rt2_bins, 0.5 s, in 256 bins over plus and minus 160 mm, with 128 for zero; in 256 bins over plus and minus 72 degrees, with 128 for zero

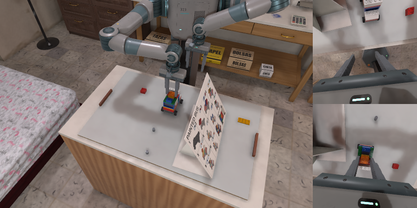R 581 -126 1005, 0 0 -100, -38 -92 0, 41. L 394 12 1033, 0 0 -100, -38 -93 0, 80. Base. Camera 1431 -167 1876, -66 -4 -75, -3 100 -2

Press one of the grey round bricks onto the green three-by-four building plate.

0 147 117 146 128 128 131 174 128 128 128 128 128 128 95 128 128 128
